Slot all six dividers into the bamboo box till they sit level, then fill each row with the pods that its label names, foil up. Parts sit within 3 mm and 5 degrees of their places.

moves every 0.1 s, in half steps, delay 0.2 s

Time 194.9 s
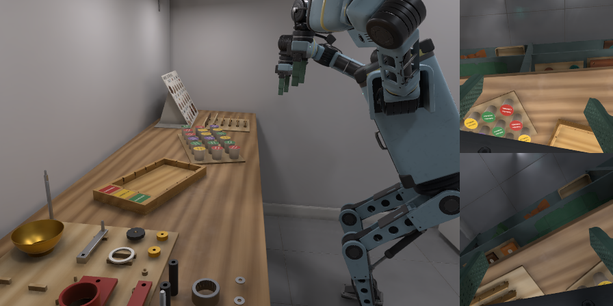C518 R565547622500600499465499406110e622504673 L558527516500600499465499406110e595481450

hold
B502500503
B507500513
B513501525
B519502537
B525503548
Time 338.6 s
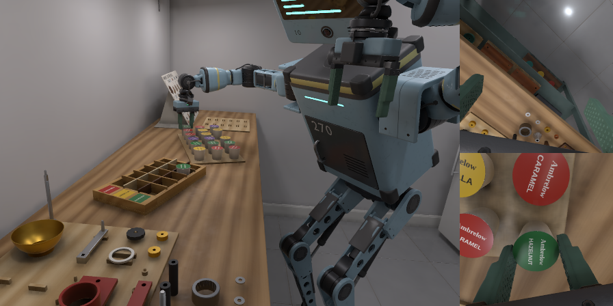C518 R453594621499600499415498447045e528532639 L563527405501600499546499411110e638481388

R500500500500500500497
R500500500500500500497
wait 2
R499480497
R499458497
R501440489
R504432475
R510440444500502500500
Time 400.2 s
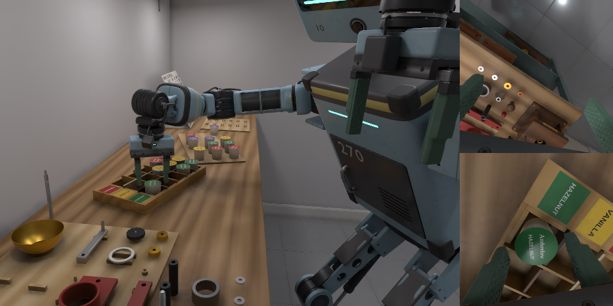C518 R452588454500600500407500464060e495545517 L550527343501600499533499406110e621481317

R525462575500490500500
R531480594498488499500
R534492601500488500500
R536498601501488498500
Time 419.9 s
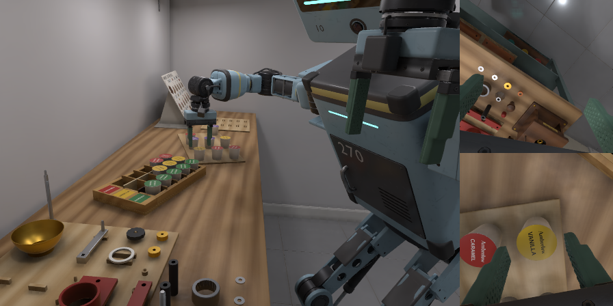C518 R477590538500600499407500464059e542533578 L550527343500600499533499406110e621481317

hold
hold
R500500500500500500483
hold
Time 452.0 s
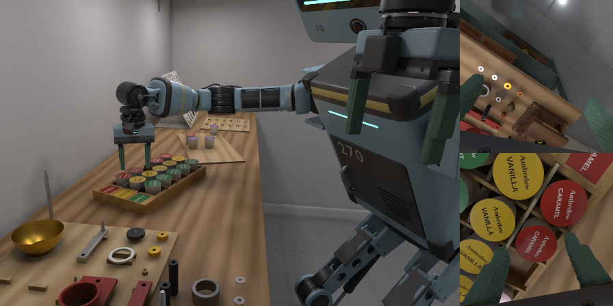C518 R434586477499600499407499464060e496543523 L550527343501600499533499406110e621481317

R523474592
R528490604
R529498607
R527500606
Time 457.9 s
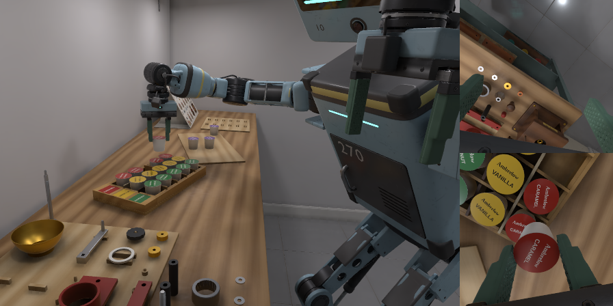C518 R444577505499600499407499464045e506539547 L550527343501600499533499406110e621481317

R482502429
R488500446
R495500472
R498500492
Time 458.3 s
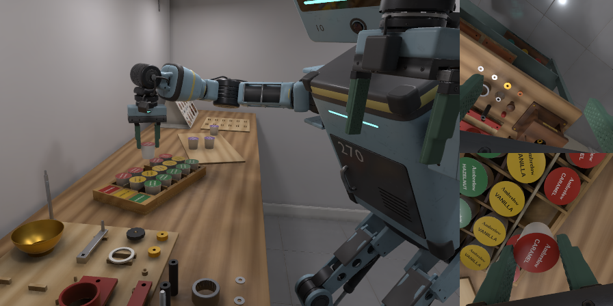C518 R440577489499600499407499464045e501540536 L550527343501600499533499406110e621481317

hold
hold
R500528500
R500556500
R501564503
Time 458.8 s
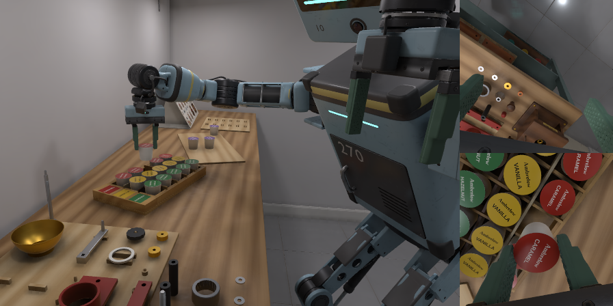C518 R440578487499600499407498464045e500540534 L550527343500600499533499406110e621481317

R499556502
R500544500
R500530500
R500514500502500501500
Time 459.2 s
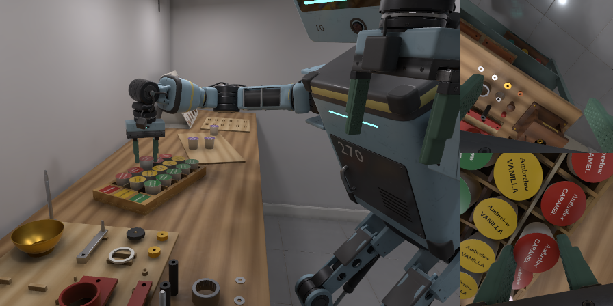C518 R439589487499600499407499464045e500545534 L550527343501600499533499406110e621481317

hold
hold
hold
R500502500500500500515
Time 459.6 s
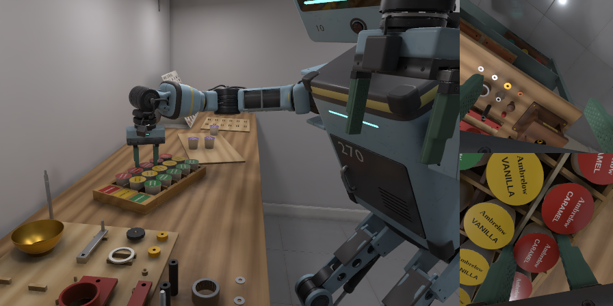C518 R439593487499600500407499464045e501546534 L550527343500600499533499406110e621481317

hold
hold
hold
R500488500
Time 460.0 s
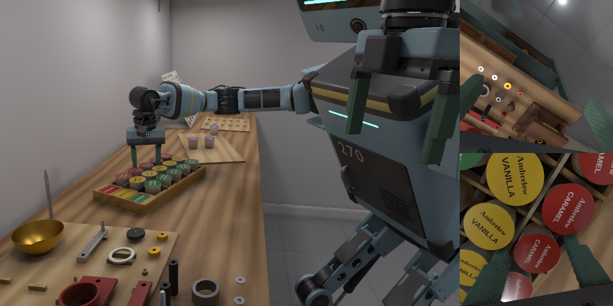C518 R439594487499600500407499464060e501546534 L550527343501600499533499406110e621481317

R500470500
R506450501
R517436502
R537430504
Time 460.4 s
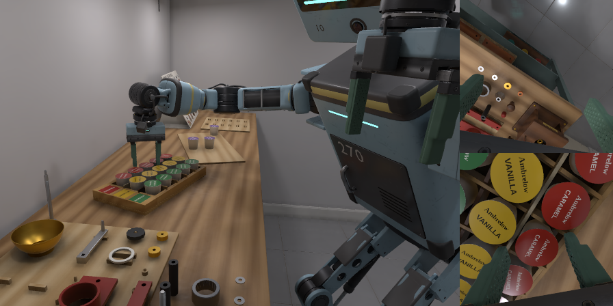C518 R440589487499600500407499464060e500545534 L550527343501600499533499406110e621481317

R562436507
R584446509e527474556
R595456510e533468561
R597462510
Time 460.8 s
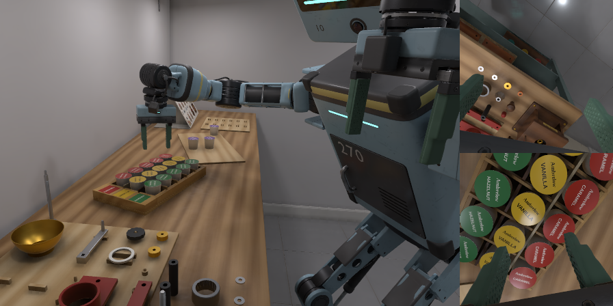C518 R453574489498600500407498464060e504539543 L550527343501600499533499406110e621481317

R599466511
R599466511
R600466509
R600464509
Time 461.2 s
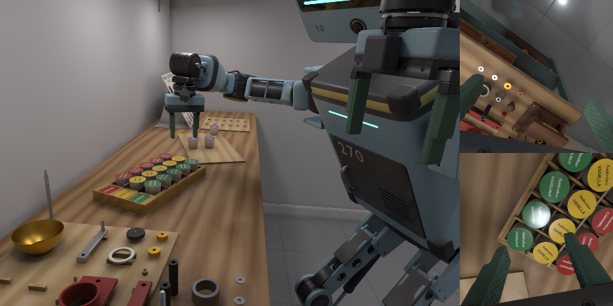C518 R474566491498600500407499464060e511535554 L550527343501600499533499406110e621481317

R599464511498502499500
R595466510
R587470508e524478522
R574476506
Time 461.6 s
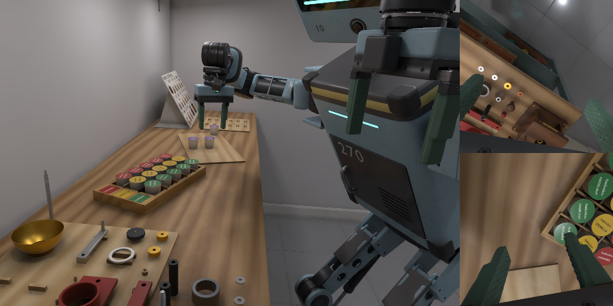C518 R493560493498600499407498464060e517533560 L550527343501600499533499406110e621481317

R557480504
R538488502
R518494501
hold
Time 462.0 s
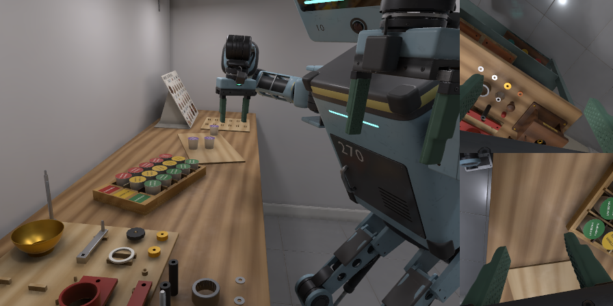C518 R508555495499600500407499465060e521529565 L550527343501600499533499406110e621481317

hold
hold
hold
hold
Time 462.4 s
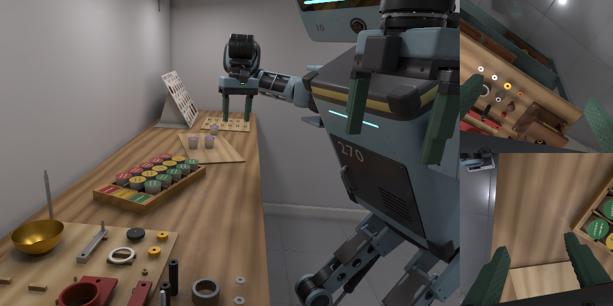C518 R509554495499600500407499465060e521529565 L550527343501600499533499406110e621481317

hold
hold
hold
hold
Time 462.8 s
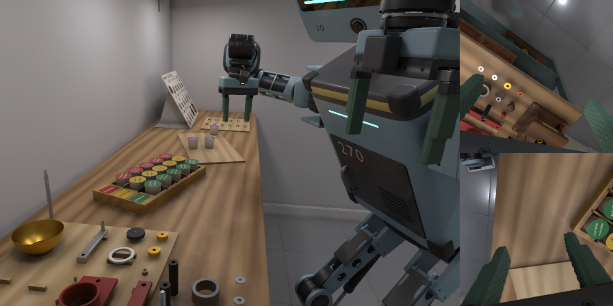C518 R509554495499600500407499465060e521529565 L550527343500600499533499406110e621481317

done
